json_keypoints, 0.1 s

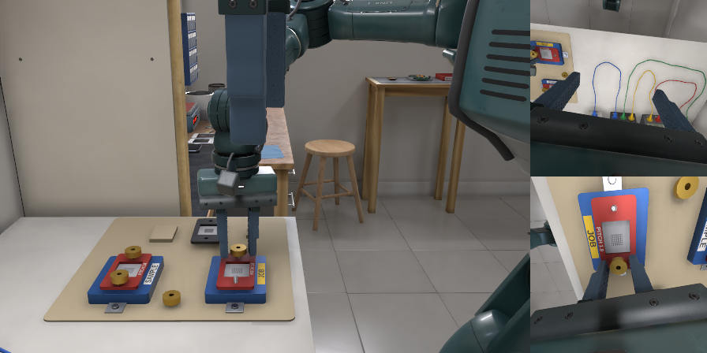R 428 -78 40, 0 1 -100, 96 28 0, 32. L 349 227 314, 0 0 -100, 0 100 0, 110. Base. Camera 302 564 376, 12 -94 -32, -99 -13 0
{"right": {"points": [428.1, -78.9, 160.2, 403.7, -85.6, 40.1, 453.2, -71.0, 40.3]}, "left": {"points": [348.9, 227.5, 433.9, 348.9, 292.5, 313.9, 348.9, 162.5, 313.9]}, "base": [0.0, 0.0, 0.000]}

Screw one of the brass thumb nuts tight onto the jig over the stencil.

{"right": {"points": [428.5, -79.0, 160.2, 409.9, -96.2, 40.1, 447.1, -60.4, 40.3]}, "left": {"points": [348.9, 227.5, 434.2, 348.9, 292.5, 314.2, 348.9, 162.5, 314.2]}}
